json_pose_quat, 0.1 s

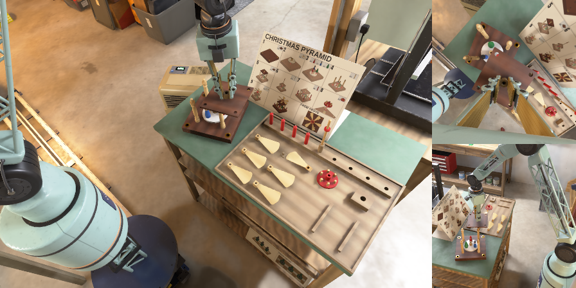R 679 -215 243, 0 -2 -100, 62 -79 1, 21. Base. Camera 194 -720 903, 36 47 -81, 66 -74 -13
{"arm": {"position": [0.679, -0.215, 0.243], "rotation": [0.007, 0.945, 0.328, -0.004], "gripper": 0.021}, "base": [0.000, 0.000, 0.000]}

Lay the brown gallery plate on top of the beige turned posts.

{"arm": {"position": [0.691, -0.159, 0.246], "rotation": [0.000, 0.940, 0.343, 0.001], "gripper": 0.010}}
